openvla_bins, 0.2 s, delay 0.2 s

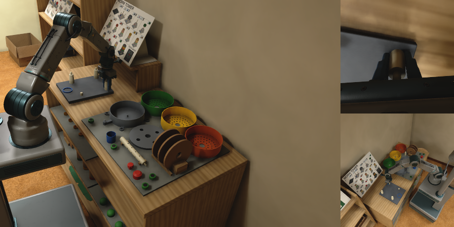R -368 -157 1745, -11 81 58, 76 44 -48, 27. Camera 942, 11 -82 -57

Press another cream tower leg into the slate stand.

128 131 130 128 128 128 35
